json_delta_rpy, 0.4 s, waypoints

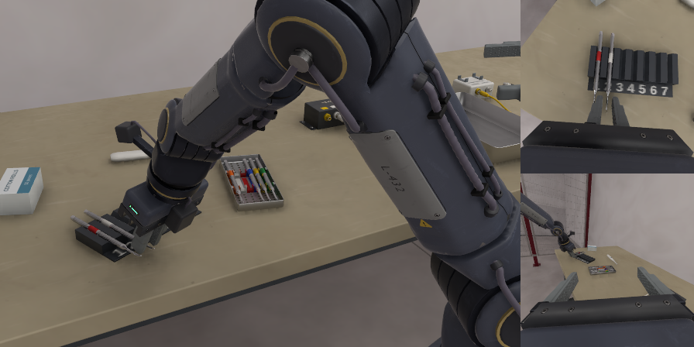R 382 -57 1091, 50 85 -13, 85 -46 25, 110. L 417 491 878, 39 23 -89, 50 -86 0, 16. Camera -274 605 1349, 82 -34 -46, -37 -93 3

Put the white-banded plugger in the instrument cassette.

{"right": {"position": {"x": 0.1, "y": 0.2, "z": -0.1}, "rotation": {"roll": 0.0, "pitch": -0.1, "yaw": 0.0}}, "left": {"position": {"x": 0.4, "y": -0.6, "z": -0.8}, "rotation": {"roll": 0.0, "pitch": 0.1, "yaw": -0.5}, "grip": 0.00}}
